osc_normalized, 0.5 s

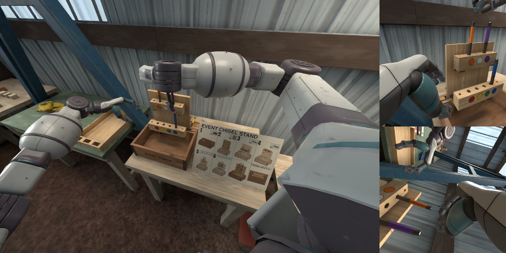R 712 -242 493, 71 -63 -31, 68 73 5, 18, tips 22 38 153, 29 77 155, 6 77 155. L 810 -77 259, -30 -56 -77, -53 77 -36, 69, tips 21 -13 153, 30 -102 154, 6 -103 154. Base. Head -32 44. Camera 122 -43 735, 61 -38 -69, -53 -85 0

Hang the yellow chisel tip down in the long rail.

[0.211, -0.580, -0.336, 0.372, 0.346, 0.111, 0.70, 0.000, 0.000, 0.000, 0.000, 0.000, 0.000, 0.000, 0.000, 0.000, 0.000, 0.000, 0.000, 0.000, 0.000, 0.000, -0.16, 0.000, 0.000, 0.000, 0.000, 0.000, 0.000, 0.000, 0.000, 0.000, 0.000, 0.000, 0.000, 0.000, 0.000]
